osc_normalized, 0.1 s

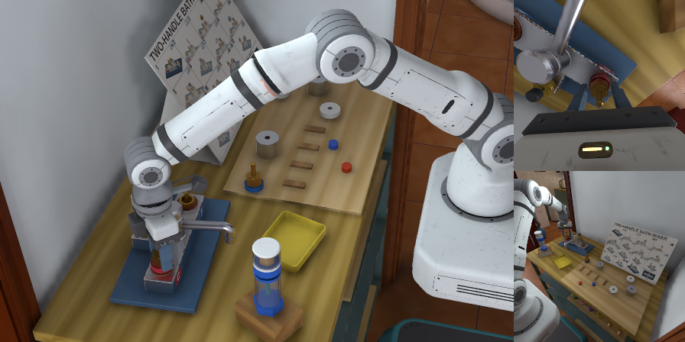R 617 336 86, 0 0 -100, -69 72 0, 45. Camera 106 1329 1230, 23 -72 -65, -96 -28 -3

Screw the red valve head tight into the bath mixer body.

[0.000, 0.000, 0.003, 0.000, 0.000, 0.286, 0.19]
